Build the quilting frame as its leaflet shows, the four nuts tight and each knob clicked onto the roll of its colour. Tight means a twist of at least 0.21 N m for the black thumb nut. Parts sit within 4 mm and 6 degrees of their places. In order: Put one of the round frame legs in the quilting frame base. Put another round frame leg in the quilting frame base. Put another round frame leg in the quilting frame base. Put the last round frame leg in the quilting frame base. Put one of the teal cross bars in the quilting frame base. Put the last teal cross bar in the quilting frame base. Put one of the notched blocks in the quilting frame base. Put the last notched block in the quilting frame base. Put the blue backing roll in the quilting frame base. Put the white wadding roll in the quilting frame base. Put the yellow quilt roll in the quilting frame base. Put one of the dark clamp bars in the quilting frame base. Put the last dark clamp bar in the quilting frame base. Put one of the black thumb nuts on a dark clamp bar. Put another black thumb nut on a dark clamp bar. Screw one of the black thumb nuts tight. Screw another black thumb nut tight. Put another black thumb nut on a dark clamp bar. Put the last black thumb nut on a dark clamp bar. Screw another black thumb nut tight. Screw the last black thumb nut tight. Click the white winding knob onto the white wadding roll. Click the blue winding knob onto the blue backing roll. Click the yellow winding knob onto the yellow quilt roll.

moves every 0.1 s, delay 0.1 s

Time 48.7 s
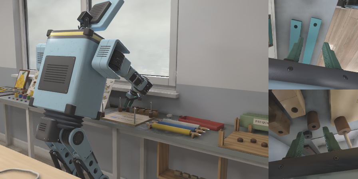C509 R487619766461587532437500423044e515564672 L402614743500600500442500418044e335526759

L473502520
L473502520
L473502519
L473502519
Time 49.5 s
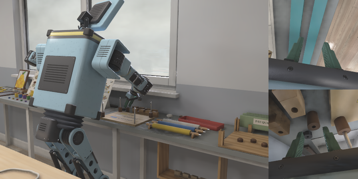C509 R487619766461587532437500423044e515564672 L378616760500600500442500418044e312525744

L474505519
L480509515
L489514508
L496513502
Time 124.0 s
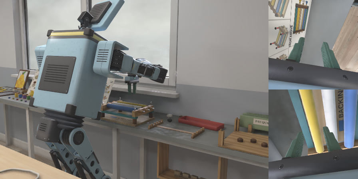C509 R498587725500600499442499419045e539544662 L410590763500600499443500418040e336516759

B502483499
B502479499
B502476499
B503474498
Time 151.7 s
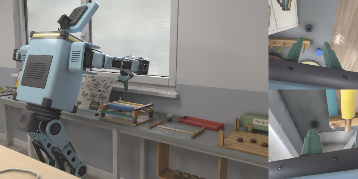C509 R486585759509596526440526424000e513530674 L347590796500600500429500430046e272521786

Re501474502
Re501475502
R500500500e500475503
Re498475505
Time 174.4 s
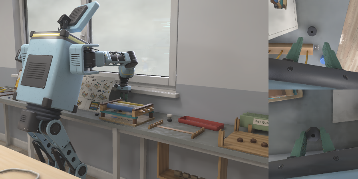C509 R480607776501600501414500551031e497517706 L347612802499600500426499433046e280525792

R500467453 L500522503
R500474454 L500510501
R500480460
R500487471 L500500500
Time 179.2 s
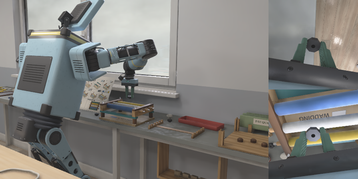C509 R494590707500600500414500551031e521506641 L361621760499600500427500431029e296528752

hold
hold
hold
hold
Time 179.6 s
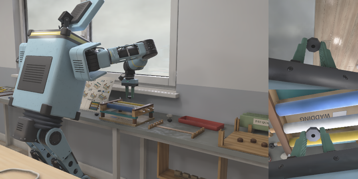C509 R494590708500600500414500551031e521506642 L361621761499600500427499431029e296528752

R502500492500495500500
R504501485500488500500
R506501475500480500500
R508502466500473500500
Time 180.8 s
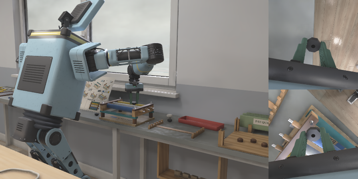C509 R501594677500600501404500471031e528512610 L361621760499600500427500431029e296528752

R500501500
hold
R500500499
R501501497
R502502496
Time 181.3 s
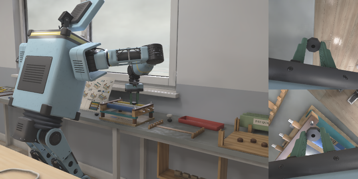C509 R501594677500600501404500472031e528512610 L361621760499600500427500431029e296528752

R502502495500501499500
R502502495
R502501495
R501502496499500500500
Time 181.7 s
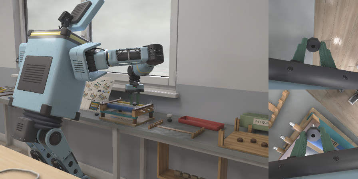C509 R502595675501600501404501473031e528513607 L361621760499600500427500431029e296528752

R500504498
R500505499
R500505500
R500506500
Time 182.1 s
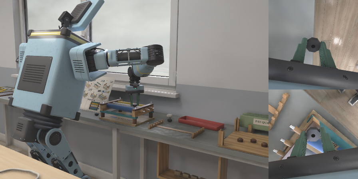C509 R502597674501600500404501472031e528513608 L361621760499600500427500431029e296528752

R500506500
R500506500
R500506500
R500500500
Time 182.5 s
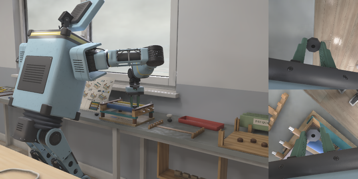C509 R502599674501600500404501472031e528514608 L361621760499600500427500431029e296528752

R500500501
hold
hold
hold
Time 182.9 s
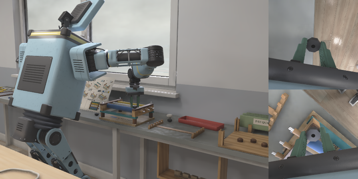C509 R502599674501600500404501473031e528514608 L361621760499600500427500431029e296528752

hold
R498500501
R496500501
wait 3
R498500501
R500500502
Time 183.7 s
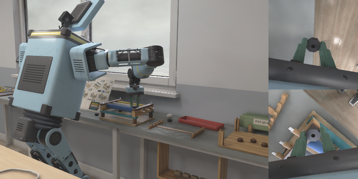C509 R502599674501600500404501473031e528514608 L362621760499600500427500431029e296528752

hold
hold
hold
R500500500500500500500
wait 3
R500500501500500500514
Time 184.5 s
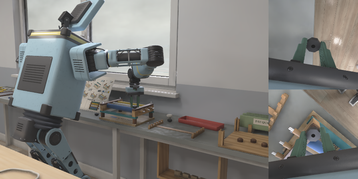C509 R502599674501600500404501473031e528514608 L361621760499600500427500431029e296528752

hold
hold
hold
R500500500500503500500
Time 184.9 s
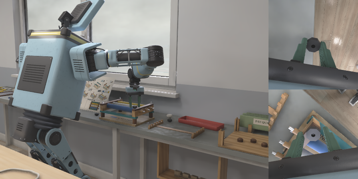C509 R502599674501600500404501473045e528514608 L361621760499600500427500431029e296528752

R500500501501509501500
R500501501501514501500
R500501501500516501500
R500500500500513501500
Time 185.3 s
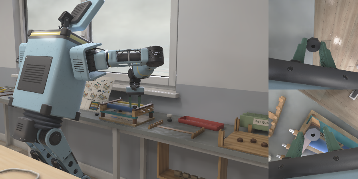C509 R502599675500600500400500491045e528515608 L361621760499600500427500431029e296528752

R500500500500507500500
hold
hold
R500500500500500500460
R500500500500500500460
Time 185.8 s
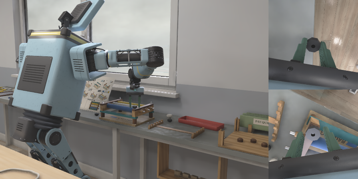C509 R502599675500600500400500497045e528515608 L361621760499600500427500431029e296528752

R500500500500500500460
R500500500500500500471
hold
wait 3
L507497496500498500500
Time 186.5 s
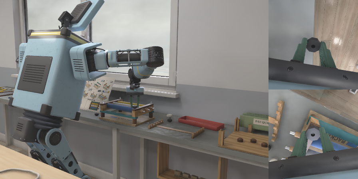C509 R502599675500600500400500497029e528515608 L361621760499600500427500431029e296528752

L516494491500495500500
L527490484500492500500
L537486479500489500500
L544483474500487500500
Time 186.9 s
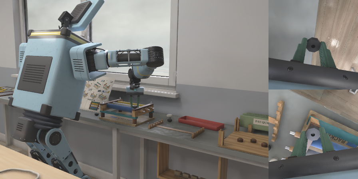C509 R502599675500600500400500497029e528515608 L373617754499600500436500423029e304528757

L548481472500485500500e547499520
L550481470500485500500e554498519
L551481470500485500500e557501515
L550481470499484500500e557500511
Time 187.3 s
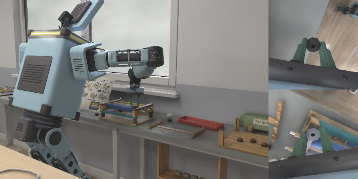C509 R502599675500600500400500497029e528515608 L395608741499600500455500411029e327529765

L550480471499484500500
L550481471500485500500
L551481470500485500500
L550481470500484499500e559496492
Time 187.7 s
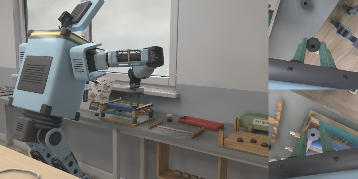C509 R502599675500600500400500497029e528515608 L414601730498600500474499403029e346528767

L549481471500484499500e556494488
L545484474500485500500e550496486
L538489478500486500500e541498485
L526496484500492499500
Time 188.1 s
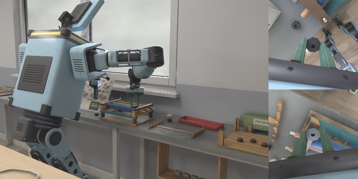C509 R502599675500600500400500497029e528515608 L437593717498600499500499400029e375527761

L515502491500497499500
L506504496
L502501499
hold
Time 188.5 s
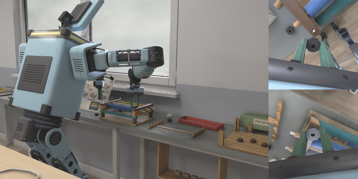C509 R502599675500600500400500497029e528515608 L441593714499600499503499400029e379527759

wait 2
L502501501
L504503501500500501500
L504504500
L504503500501501501500
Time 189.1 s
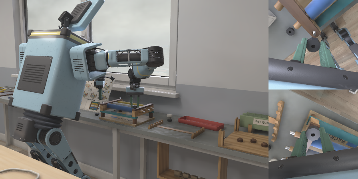C509 R502599675500600500400500497029e528515608 L442594715498600499503499400029e381528758

L505503500
L505503500
L504503500
L504503501
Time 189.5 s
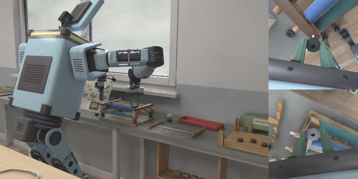C509 R502599675500600500400500497029e528515608 L444596715498600500502500400029e383528757

L503504501
L501505500
L500505500
L500505500
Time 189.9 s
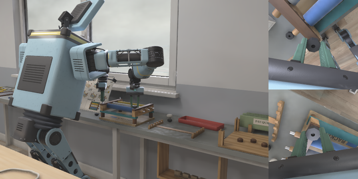C509 R502599675500600500400500497029e528515608 L445598715498600500502500400029e383530756

L500506500
L500506500
L499506500
L499506500501500501500
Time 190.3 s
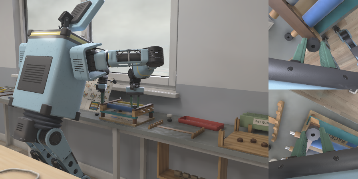C509 R502599675500600500400500497029e528515608 L445599715498600500502500400029e383531756

L500500500500500500500
hold
hold
hold
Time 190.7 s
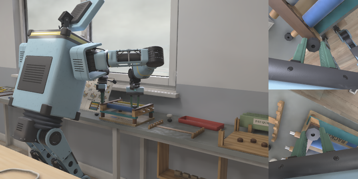C509 R502599675500600500400500497029e528515608 L445599715498600500502500400029e383531756

hold
hold
R500500500500515500500 L499500500500522501500
R500500500500530500500 L499500500500544501500
R500500500500535500500 L499500500499551501500
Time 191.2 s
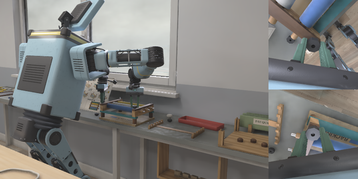C509 R503599675500600500402500520029e528516607 L445599715498600501470500405029e383530756

R500500500500535500500e500500500 L499500500499552501500
R499500500500535500500 L499501500498552502500
R499500500500535500500 L499501500498552502500
R499500501500535500500 L499501500498552502500
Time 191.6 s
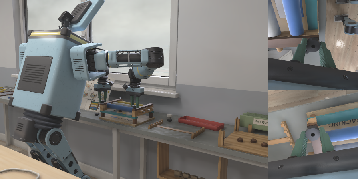C509 R503599674500600500426499567029e528517607 L445599715498600501411499454029e384528756

R498500501500536500500e500500501 L499501500498552502500
R498500501500536500500 L499501500498552502500
R498500501500535500500 L499501500498552503500
R498500502500535500500 L499501500498552503500e503495499
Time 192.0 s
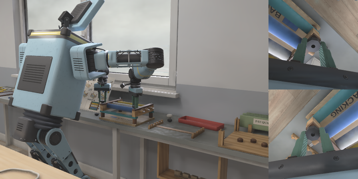C509 R503599674500600500472499596029e528517606 L445600715499600501405498532029e384527756

R497500502500535500500e500499503 L499501500498552503500
R497500502500535500500 L499501500498552502500
R497500503500535500500 L499501500498552502500
R497501503500535500500 L499501500498552502500
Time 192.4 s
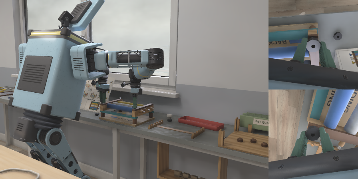C509 R503599674500600500525500597029e528518606 L445600715498600501456498590029e384525756

R497501503500535500500e500501504 L499501500498552501500
R498501504500535500500 L499501500498553501500
R498501504500532500500 L499501500498549501500
R498501504500520500500 L499501500498530501500
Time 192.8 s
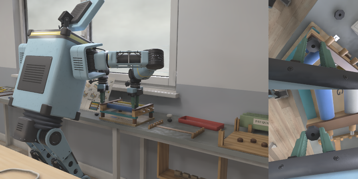C509 R503599673500600500570500571029e528519606 L445600715498600502531499595029e385524756

hold
hold
hold
R500500501500500500500
hold
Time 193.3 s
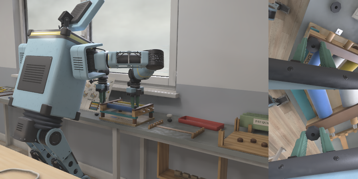C509 R503599673500600500575500567029e528519606 L445600715498600502540499592029e385524756

L499501500499500501500
hold
R500500500500500500500
hold
hold
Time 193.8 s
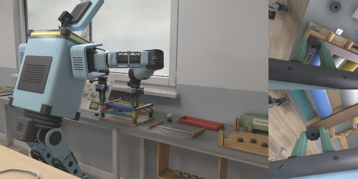C509 R503599673500600500575500566029e528519605 L445600715498600502541499591029e385524756

hold
R500500500500500500510 L499501500499499501510
hold
hold
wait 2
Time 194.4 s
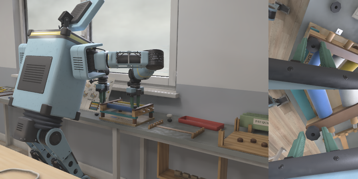C509 R503599673500600500575500566039e528519605 L445600715498600502540499591029e385524756

hold
hold
hold
R500500501500494500500 L501500500500495500500
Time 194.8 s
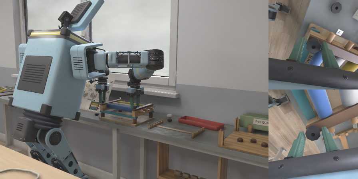C509 R503599673500600500575500566039e528519605 L445600715497600501540500592039e385525756

R499500503500475500500 L501500500500476500500
R498501504500457500500 L500500500501458500500
R499501503500450500500e501497502 L499500500501450500500
R500500501500449501500 L500500500501449499500
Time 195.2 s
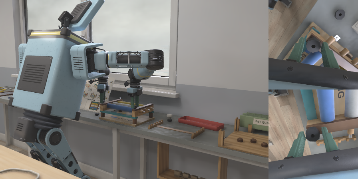C509 R502599674500600500547500588039e529519606 L445600715497600500507500600039e385525756

R500499500500449501500e500496500 L500500500502449500500
R500500500500448500500 L500500500502448500500
R500500500500448500500 L500500500501448499500
R500501500500449500500e500497501 L500500500501449499500e499501500
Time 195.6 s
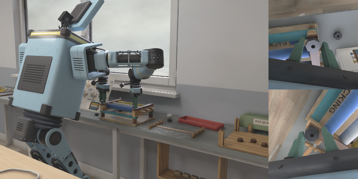C509 R502599674500600500462500592039e529518607 L445600715497600501427497568039e384528756

R500500500500449500500 L500500500501449500500
R500500500500448500500 L500500500501449500500
R500501499500448500500e500497501 L500501500501448500500
R500500500500449500500 L500500500502448500500
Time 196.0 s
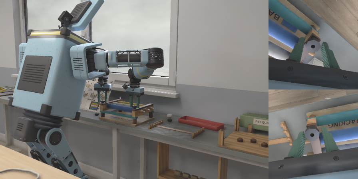C509 R502599674500600500408500538039e528516607 L445600715497600500400497497039e384529756

R500499500500449500500 L500500500502449500500
R500499500500449500500 L500499500501449499500
R500500500500448500500e500496502 L500500500501448499500e499502500
R500500500500448500500 L500500500501448500500
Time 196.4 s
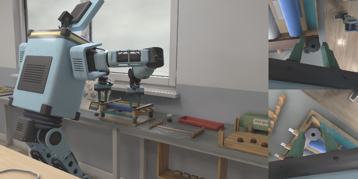C509 R502599674500600501407500462039e528516607 L445600715497600500431498427039e383531756

R500500500500449500500 L500500500501449500500
R500500500500449500500e500496501 L500500500502449500500
R500500500500449500500 L500500500502449500500
R500500500500449500500 L500500500501448500500
